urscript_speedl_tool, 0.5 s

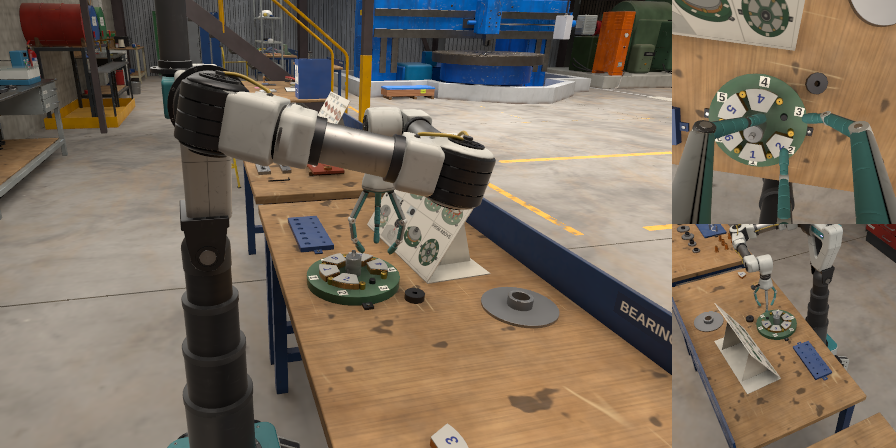R 105 490 1096, 1 100 0, -9 0 -100, 63, tips 0 -38 200, 33 19 199, -33 19 200. Base. Camera 1434, 1 37 93, 100 -1 0

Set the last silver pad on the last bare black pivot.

speedl(in_tool([0.075, 0.260, 0.001, 0.00, 0.00, -0.51]), a=5)
rq_move(164)
set_thumb([0.000, 0.000, 0.000])
set_index([0.000, 0.000, 0.000])
set_middle([0.000, 0.000, 0.000])
set_base([0.000, 0.000, 0.000])
